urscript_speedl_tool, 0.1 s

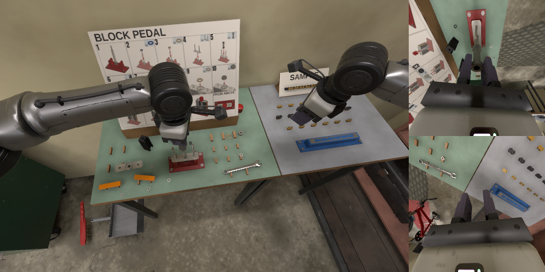R 268 402 297, -14 98 11, 64 0 77, 26. L -63 417 238, 0 100 1, -12 1 -99, 22. Base. Head -8 60. Camera 604, 0 87 50, 100 0 0

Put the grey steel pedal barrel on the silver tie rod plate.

speedl(in_tool([0.000, 0.000, 0.000, 0.00, 0.00, 0.00]), a=5) # right
rq_move(185) # right
speedl(in_tool([-0.001, -0.002, 0.118, 0.00, 0.00, 0.00]), a=5) # left
rq_move(207) # left
set_base([0.000, 0.000, 0.00])
set_head([0.00, 0.00])
